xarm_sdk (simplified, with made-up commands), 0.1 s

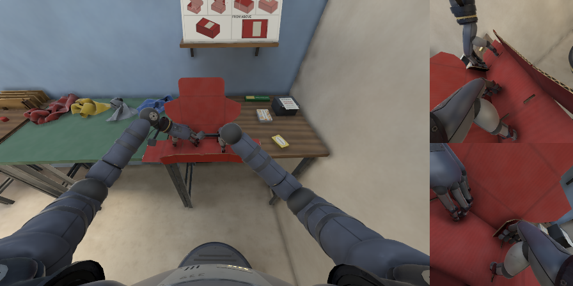R 575 -32 904, 6 0 -100, 100 3 6, 56, tips 15 11 124, 21 81 126, 4 83 125, -12 84 121, -27 86 109. L 589 151 886, 19 -1 -98, -3 100 -2, 94, tips 15 8 124, 21 -101 125, 4 -101 125, -13 -101 122, -28 -101 104. Base. Head 1 49. Camera 123 0 1426, 66 1 -75, 1 -100 0
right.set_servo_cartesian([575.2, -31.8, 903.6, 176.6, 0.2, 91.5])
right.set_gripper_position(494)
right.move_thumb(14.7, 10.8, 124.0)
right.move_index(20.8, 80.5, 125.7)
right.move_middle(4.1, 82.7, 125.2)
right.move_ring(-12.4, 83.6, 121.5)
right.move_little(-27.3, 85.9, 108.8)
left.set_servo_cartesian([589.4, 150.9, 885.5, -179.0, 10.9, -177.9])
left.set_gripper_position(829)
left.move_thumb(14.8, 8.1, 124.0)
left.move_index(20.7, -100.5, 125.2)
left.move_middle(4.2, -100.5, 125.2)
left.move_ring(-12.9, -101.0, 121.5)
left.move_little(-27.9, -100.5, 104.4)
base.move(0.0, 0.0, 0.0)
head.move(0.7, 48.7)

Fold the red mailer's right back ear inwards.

right.set_servo_cartesian([592.7, -16.6, 898.2, 176.9, 0.2, 91.7])
right.set_gripper_position(497)
right.move_thumb(14.1, 11.3, 124.7)
right.move_index(21.2, 81.2, 125.7)
right.move_middle(4.2, 82.5, 125.3)
right.move_ring(-12.4, 83.0, 121.5)
right.move_little(-27.2, 85.9, 108.8)
left.set_servo_cartesian([589.3, 153.5, 865.3, -179.8, 10.0, -178.3])
left.set_gripper_position(692)
left.move_thumb(17.9, -8.3, 126.9)
left.move_index(22.7, -86.3, 127.4)
left.move_middle(4.2, -99.8, 125.3)
left.move_ring(-12.3, -101.3, 121.5)
left.move_little(-28.0, -100.7, 104.4)
head.move(0.5, 48.7)
